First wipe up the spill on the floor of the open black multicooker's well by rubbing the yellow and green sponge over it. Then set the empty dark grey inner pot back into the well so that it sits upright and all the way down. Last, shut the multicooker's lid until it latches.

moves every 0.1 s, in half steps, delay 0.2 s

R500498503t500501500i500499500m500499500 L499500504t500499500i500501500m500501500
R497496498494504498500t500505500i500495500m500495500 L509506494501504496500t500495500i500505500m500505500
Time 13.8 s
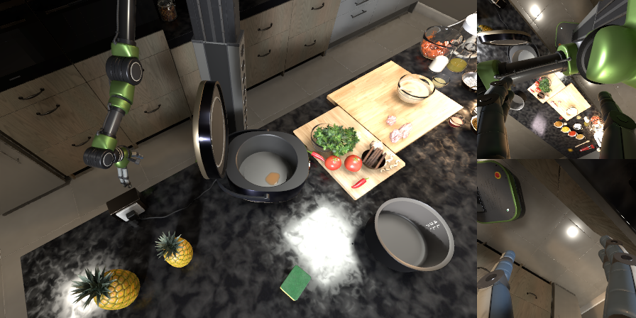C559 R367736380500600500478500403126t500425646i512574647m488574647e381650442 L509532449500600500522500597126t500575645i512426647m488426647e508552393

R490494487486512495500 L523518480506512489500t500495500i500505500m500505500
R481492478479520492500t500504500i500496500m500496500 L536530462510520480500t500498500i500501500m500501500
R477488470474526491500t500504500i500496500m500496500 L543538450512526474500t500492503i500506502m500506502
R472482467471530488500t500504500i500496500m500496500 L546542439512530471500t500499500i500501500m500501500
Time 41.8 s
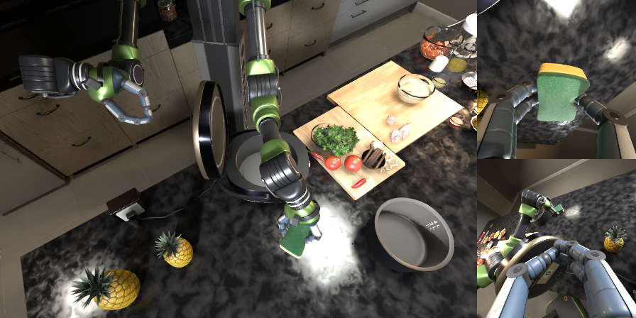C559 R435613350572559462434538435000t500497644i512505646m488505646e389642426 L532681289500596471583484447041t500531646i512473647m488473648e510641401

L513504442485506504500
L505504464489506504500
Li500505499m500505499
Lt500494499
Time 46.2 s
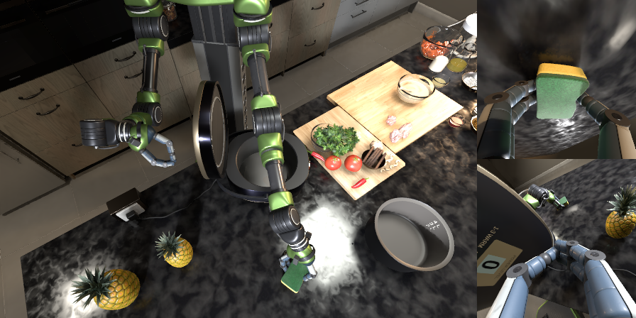C559 R435666350572559462434538435000t500497644i512505646m488505646e389694426 L535735276496592462582481446062t500541646i512462647m488462648e514672392

Lt500505499i500489499
Lt500501500i500492499m500498500
hold
hold
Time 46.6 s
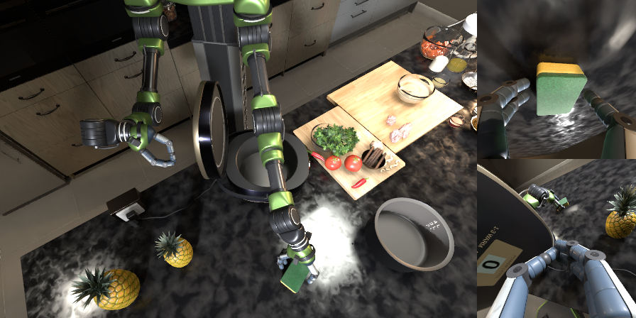C559 R435666350572559462434538435000t500497644i512505646m488505646e389694426 L535734276496592462582481446085t500552645i512450646m488450647e514672392

Lm500501500
hold
Li500497500
hold
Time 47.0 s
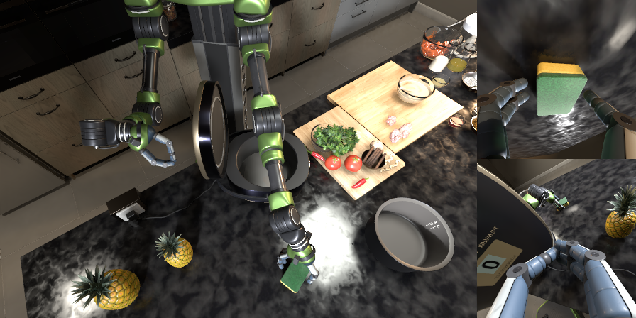C559 R435666350572559462434538435000t500497644i512505646m488505646e389694426 L535734276496592462582481446085t500551646i512448646m488450647e514672392

Li500498501
R498492503e498490499 L497492508e497494500
R498480503e498478499 L497480508e497482500
R498464503e498462499 L497464508i500499500e497470500
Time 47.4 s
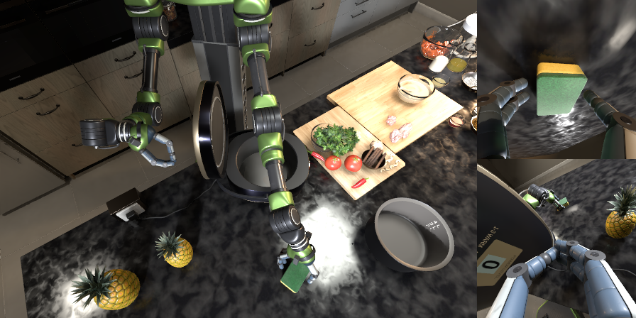C559 R435666350572559462434538435000t500497644i512505646m488505646e389694426 L535734276496592462582481446085t500551646i512448646m488450647e514672392

R499448504e498450496 L498444509i500502500e498464503
R498440506e498444496 L497436510i500503500e498462503
R499444504e500444497 L497440510e499454502
R498448503e500446497 L498444509e498448499
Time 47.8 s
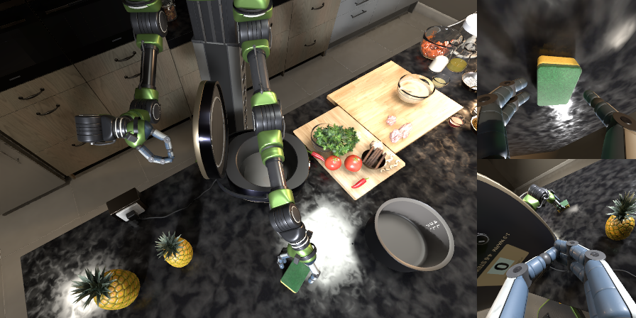C559 R435657350572559462434538435000t500497644i512505646m488505646e389687426 L535727276496592462582481446085t500551646i512448647m488450647e513667393

R499454502e498450499 L498450506e500444497
R498456503e498452499 L498452506e500446497
R498456503e498454499 L497454508e500446497
R498454503e498452499 L498450509e498450499
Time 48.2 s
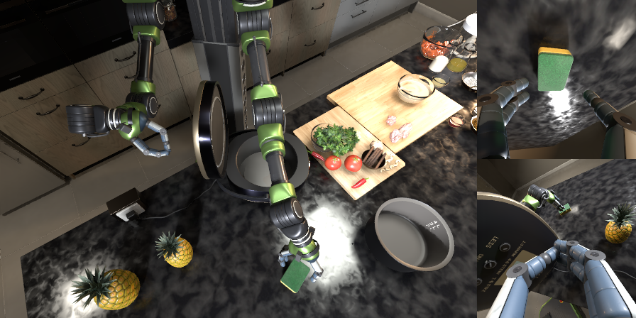C559 R435649350572559462434538435000t500497644i512505646m488505646e389680426 L535719276496592462582481446085t500551646i512449647m488450647e513661393

R498454503e498452499 L498452509e498448499
R499456504e498452499 L498454509e498448499
R499458504e500454500 L498454509e500446497
R498464503e499456502 L498460509e499438494
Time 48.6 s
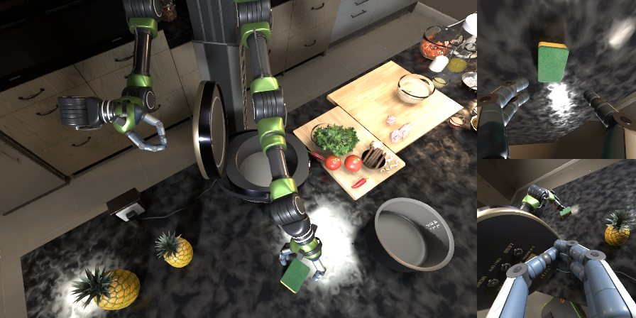C559 R435641350572559462434538435000t500497644i512505646m488505646e389670426 L535710276496592462582481446085t500551646i512449647m488450647e513651393

R498478503e499468502 Le499446494
hold
hold
L497494508
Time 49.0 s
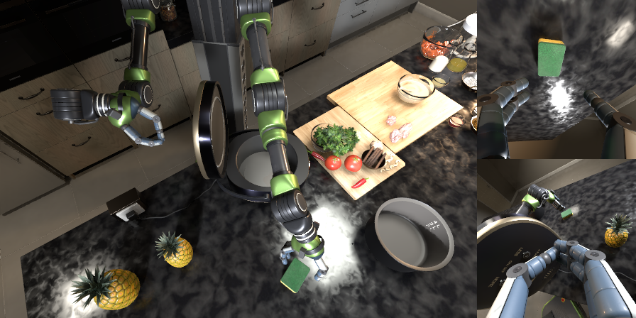C559 R435636350572559462434538435000t500497644i512505646m488505646e389665426 L535705276496592462582481446085t500551646i512449647m488450647e514644392

R498496503
hold
L498492509498500499500t500498500i500502500m500502500
L509488504492500497500t500490500i500510500m500510500
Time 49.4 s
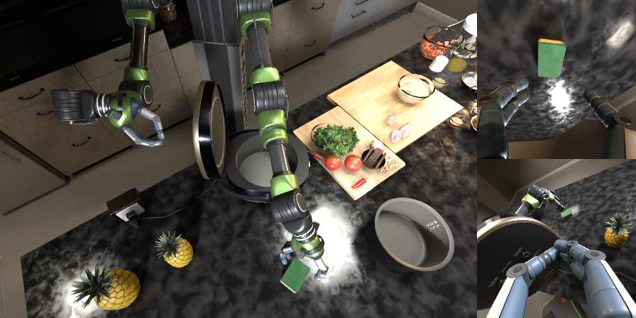C559 R435636350572559462434538435000t500497644i512505646m488505646e389665426 L535706275496592462582481446085t500551646i512449647m488450647e514643392

L526484499488498493500t500499500i500501500m500501500
L546478492478498489500t500491500i500507500m500507500
L564470485470500483500t500496500
L576466485466502479500i500504500
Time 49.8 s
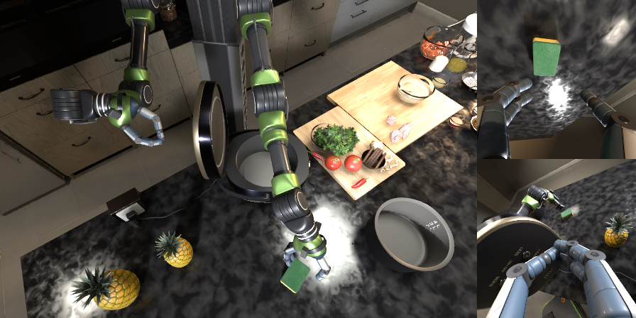C559 R435636350572559462434538435000t500497644i512505646m488505646e389665426 L540703274500590455581474448074t500546646i512454647m488455647e515648394

L584458485462504477500t500498500m500501500
L582452491461506476500t500487498i500509499m500509499
L577450498462508474500t500498500i500501500m500501500
L572448507463512472500i500501500m500501500
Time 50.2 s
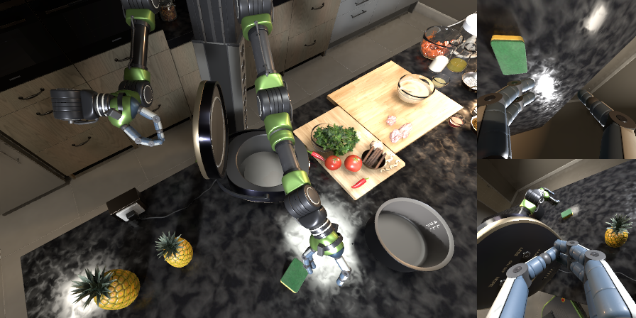C559 R435636350572559462434538435000t500497644i512505646m488505646e389665426 L554697269509577437576453454061t500539645i512460647m488461647e520656398

L568446513466516472500m500498500
L562448521469520472500
L556450529473522470500
L546460535480524470500
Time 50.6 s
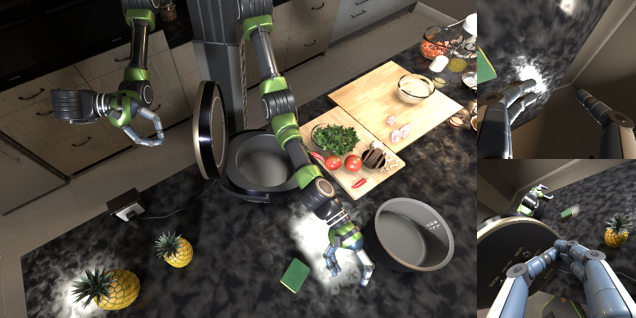C559 R435636350572559462434538435000t500497644i512505646m488505646e389665426 L567688269514560421562433460061t500539646i512461647m488462647e525665404

L536468539488524473500
L530472540492524477500
L528478543498524479500
L527488548504524481500
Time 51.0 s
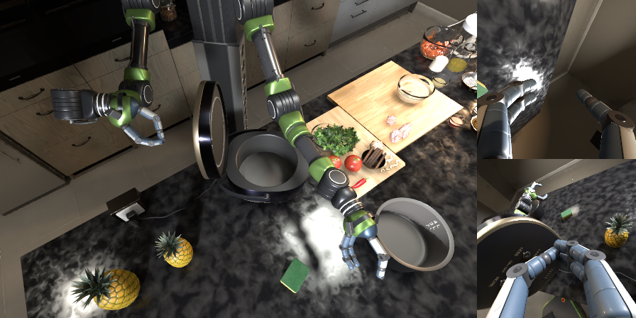C559 R435636350572559462434538435000t500497644i512505646m488505646e389665426 L575682274511549414544420460061t500540646i512461647m488461646e531671411

L527496550510522483500
L537506560519522482500
L546514569524524481500
L557524580535520484500
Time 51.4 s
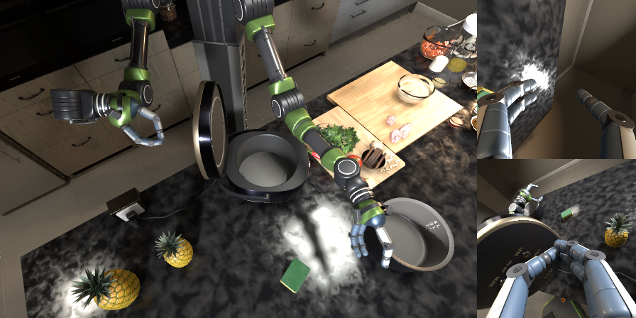C559 R435636350572559462434538435000t500497644i512505646m488505646e389665426 L580682280506552415529417452061t500540646i512461647m488461646e534674415

L564532585540516487500
L571534588543508492500
L574532591545502496500
L576528595547496498500
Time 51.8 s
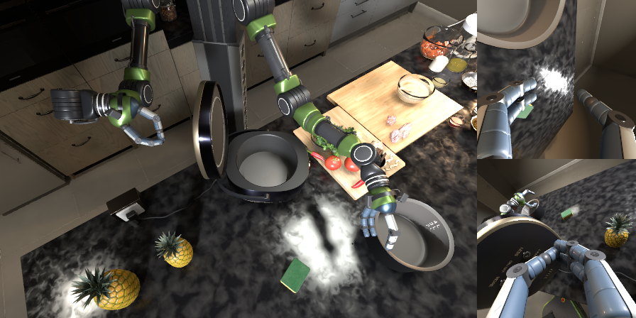C559 R435636350572559462434538435000t500497644i512505646m488505646e389665426 L591687294503568427515427433061t500540646i512461647m488461646e541676420

L578524599546492499500
L575520599543488502500
L572514597540486503500
L561510588536484505500
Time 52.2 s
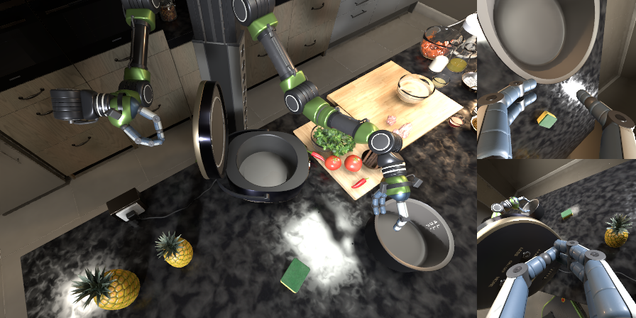C559 R435636350572559462434538435000t500497644i512505646m488505646e389665426 L606694311505585448515448416061t500540646i512461647m488461646e548674422

L551506578530484503500
L538502563525486504500
L526500549519490502500
L513498530
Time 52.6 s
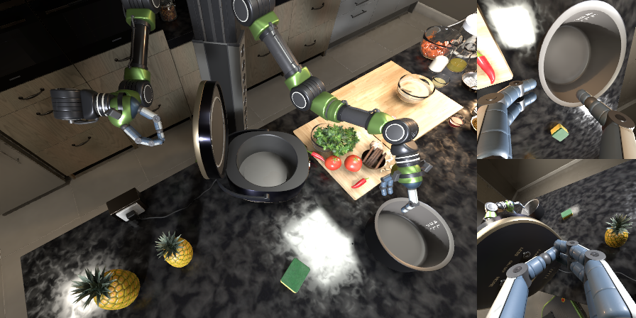C559 R435636350572559462434538435000t500497644i512505646m488505646e389665426 L617696327507595468525467409061t500540646i512461647m488461646e553671424

L505498514504498501500
hold
hold
hold
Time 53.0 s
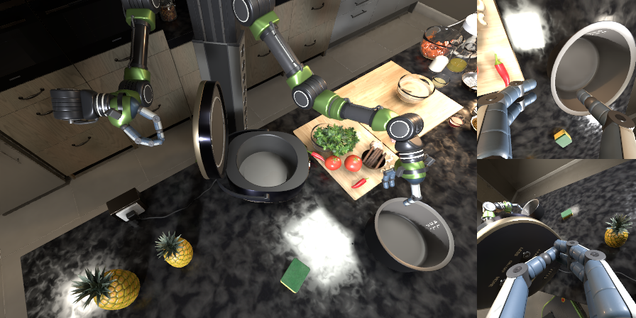C559 R435636350572559462434538435000t500497644i512505646m488505646e389665426 L620697331507596475528474408061t500540646i512461647m488461646e555670425

L498496503
L498498503t500496500i500504500m500504500
L499510502t500495500i500505500m500505500
L501526498501500498500t500495500i500505500m500505500
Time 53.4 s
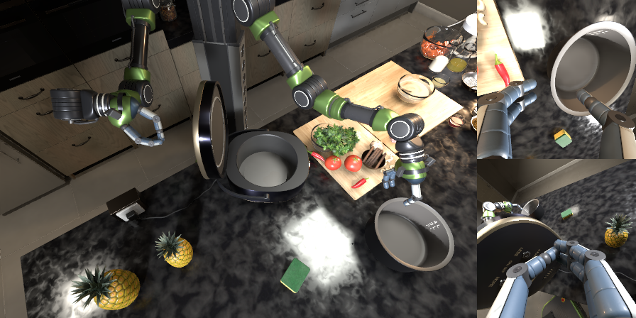C559 R435636350572559462434538435000t500497644i512505646m488505646e389665426 L620697331507596475528474408060t500539646i512462647m488462646e555670425

L502538497t500495500i500505500m500505500
L502544497t500494500i500505500m500505500
L501542496t500494500i500505500m500505500
L500540497t500494500i500505500m500505500
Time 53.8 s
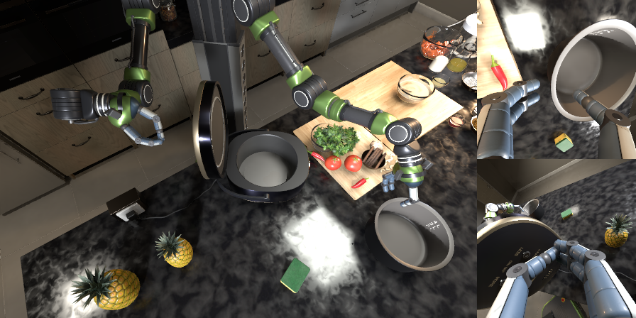C559 R435636350572559462434538435000t500497644i512505646m488505646e389665426 L621702331508597475528474408049t500533646i512467647m488467647e555670424

L498536499t500494500i500505500m500505500
L500532500t500494500i500505500m500505500
L498526499t500494500i500505500m500505500
L500518497t500494500i500505500m500505500
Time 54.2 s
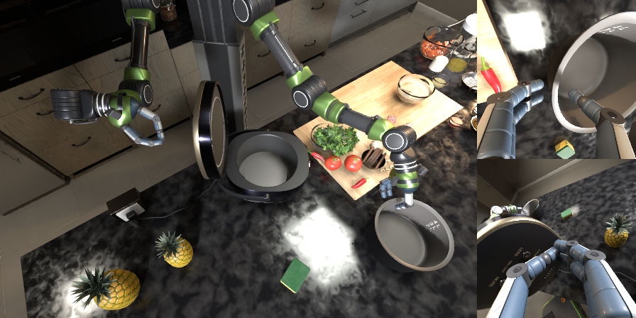C559 R435636350572559462434538435000t500497644i512505646m488505646e389665426 L621710329508597475528474408034t500525646i512474647m488474647e555670425

L498510499t500494500i500505500m500505500
Lt500494500i500505500m500505500
Lt500494500i500505500m500505500
Lt500494500i500505500m500505500
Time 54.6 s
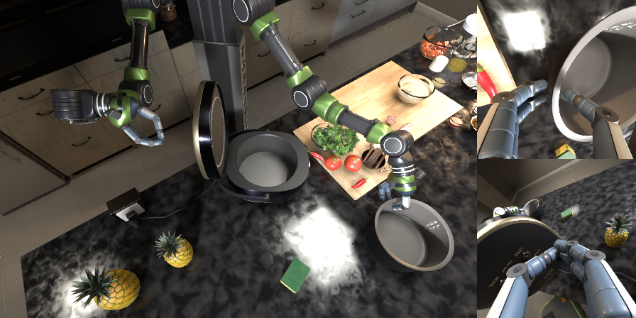C559 R435636350572559462434538435000t500497644i512505646m488505646e389665426 L622713329508597475528474408021t500518646i512479647m488480647e555670424

Lt500494500i500506500m500505500
Lt500494500i500506500m500505500
Lt500494500i500506500m500505500
Lt500495500i500506500m500505500
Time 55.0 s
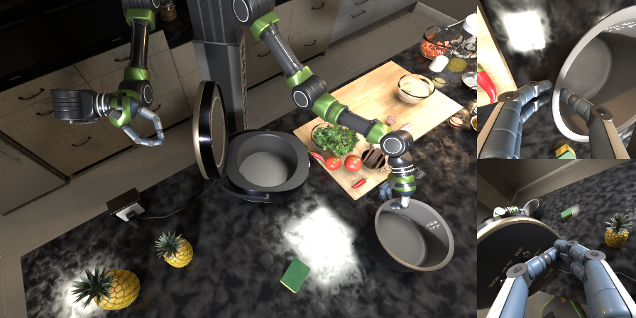C559 R435636350572559462434538435000t500497644i512505646m488505646e389665426 L621713329508597475528474408008t500510646i512486647m488485647e555670424

Lt500499499i500506500m500505500
Lt500500499i500506500m500505500
Li500503500m500505500
Lt500498499i500502499m500501500
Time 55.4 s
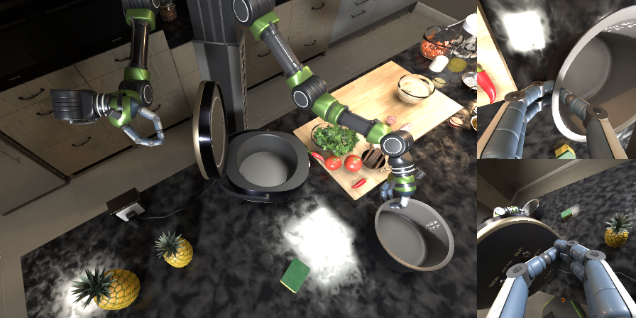C559 R435636350572559462434538435000t500497644i512505646m488505646e389665426 L622713329508597475528474408001t500508646i512491647m488490647e555670424

Lt500489495i500508496m500506497
Lt500480489i500515492m500513493
Lt500475485i500519490m500517491
Li500519490
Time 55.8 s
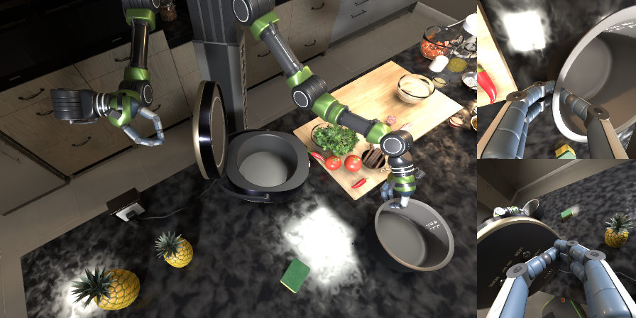C559 R435636350572559462434538435000t500497644i512505646m488505646e389665426 L622713329508597475528474408000t500507645i512493646m488494646e555670424

hold
hold
hold
hold
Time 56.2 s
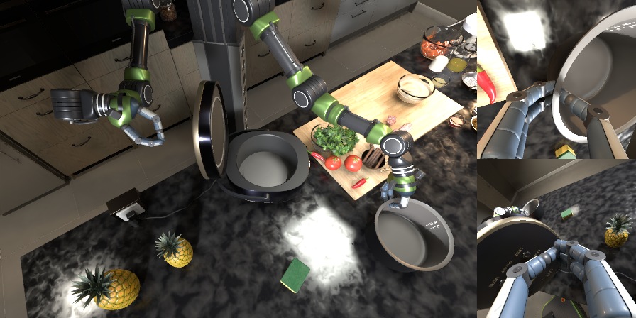C559 R435636350572559462434538435000t500497644i512505646m488505646e389665426 L622713329508597476528474408000t500507645i512494646m488494646e555670424

L496492505
hold
L496492505
Lt500479489i500517492m500514493
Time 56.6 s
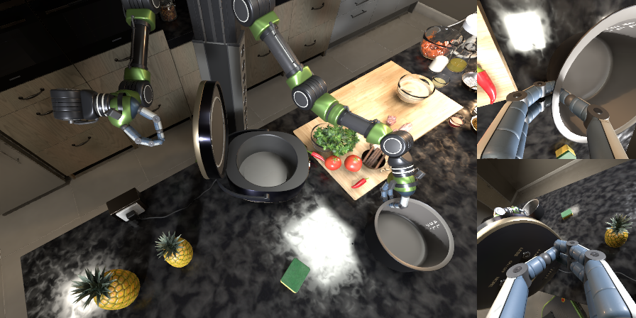C559 R435636350572559462434538435000t500497644i512505646m488505646e389665426 L621713329508597476528474408000t500507644i512494646m488494646e555670424

Lt500481490i500515493m500512494
Lt500482491
L496492505498500499500t500484492i500514494m500511495
L497492508490500497500
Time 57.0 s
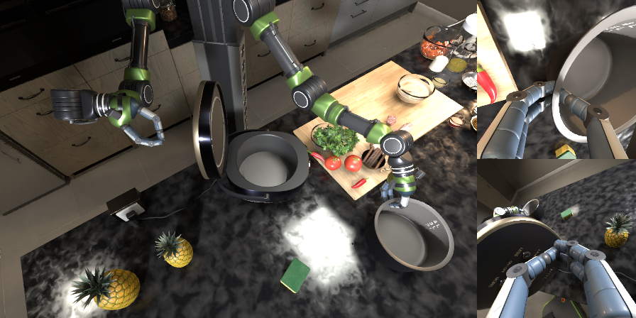C559 R435636350572559462434538435000t500497644i512505646m488505646e389665426 L621713329508597476528474408000t500507645i512493646m488494646e555670424

L499490512478500493500
L500482513468500489500
L499470512462500487500
L492450514462502487500
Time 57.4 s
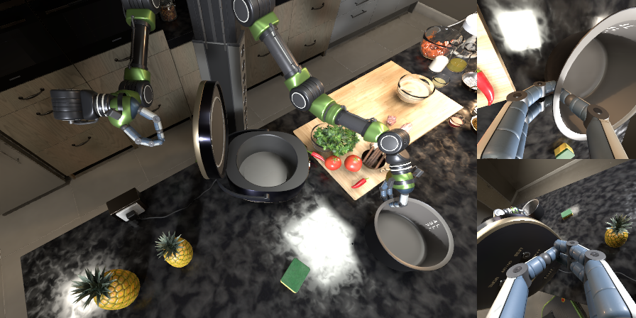C559 R435636349572559462434538435000t500497644i512505646m488505646e389665426 L622712329511593466527464411000t500507645i512493647m488494646e552676429

L484432518461504488500t500481490i500514493m500511495
L470412527472510491500t500478488i500515493m500513494
L458400539481516496500t500474485i500517492m500514493
L448394546491520498500t500471482i500519490m500516492
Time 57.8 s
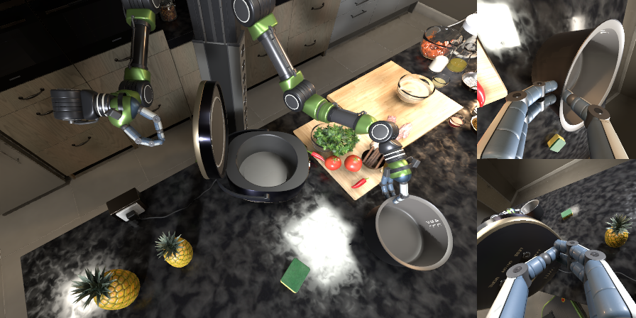C559 R435636349572559462434538435000t500497644i512505646m488505646e389665426 L620703332515584447523445420002t500511647i512492647m488493646e548685437

L442396551496522499500
L440394550496522499500t500473484m500516492
L441396548496522499500
L441396548496522499500
